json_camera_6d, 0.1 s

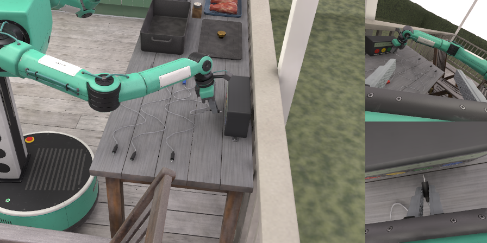R 122 -50 1642, 30 75 59, -9 64 -77, 12. L -237 -532 1764, 39 66 -64, -87 3 -50, 110. Base. Camera 1054, 5 -77 -64
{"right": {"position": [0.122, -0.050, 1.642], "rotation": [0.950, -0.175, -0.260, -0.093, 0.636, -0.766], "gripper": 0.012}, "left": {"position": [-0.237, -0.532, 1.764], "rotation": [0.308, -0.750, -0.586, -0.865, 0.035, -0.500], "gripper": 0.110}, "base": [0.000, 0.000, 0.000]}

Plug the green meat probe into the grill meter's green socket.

{"right": {"position": [0.129, -0.048, 1.641], "rotation": [0.949, -0.173, -0.264, -0.100, 0.628, -0.772], "gripper": 0.000}, "left": {"position": [-0.237, -0.532, 1.764], "rotation": [0.307, -0.750, -0.587, -0.866, 0.036, -0.499], "gripper": 0.110}, "base": [0.000, 0.000, 0.000]}
